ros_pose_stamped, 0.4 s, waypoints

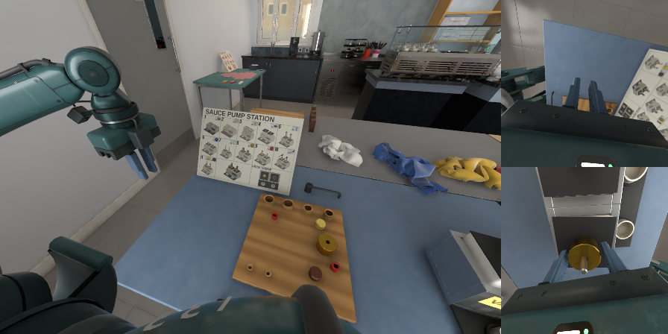R 425 -470 169, 0 0 -100, -99 -14 0, 61. L 327 352 260, 0 0 -100, 100 -4 0, 17. Base. Camera 111 26 516, 74 24 -63, 30 -95 0
right_pose: {position: {x: 0.4253, y: -0.4698, z: 0.1688}, orientation: {x: -0.754, y: 0.657, z: -0.001, w: 0.000}}
right_gripper: {position: 0.0606}
left_pose: {position: {x: 0.3268, y: 0.3524, z: 0.2599}, orientation: {x: 0.721, y: 0.693, z: -0.001, w: 0.000}}
left_gripper: {position: 0.0174}
base: {forward: 0.0000, left: 0.0000, turn_left: 0.000}

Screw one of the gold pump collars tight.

right_pose: {position: {x: 0.4255, y: -0.4696, z: 0.1687}, orientation: {x: -0.955, y: 0.296, z: 0.000, w: 0.000}}
left_pose: {position: {x: 0.3269, y: 0.3522, z: 0.2605}, orientation: {x: 0.721, y: 0.693, z: -0.001, w: 0.001}}
base: {forward: 0.0000, left: -0.0002, turn_left: 0.000}
